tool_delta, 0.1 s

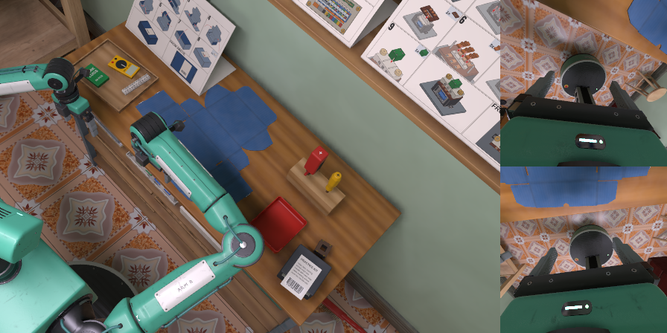R -117 1248 591, 0 100 0, 76 0 -65, 110. L -362 1336 762, 14 97 -21, 81 -23 -54, 110. Base. Camera 1446, 12 89 43, 99 -13 0

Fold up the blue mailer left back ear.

R500500500500500500500 L497541503505501504500
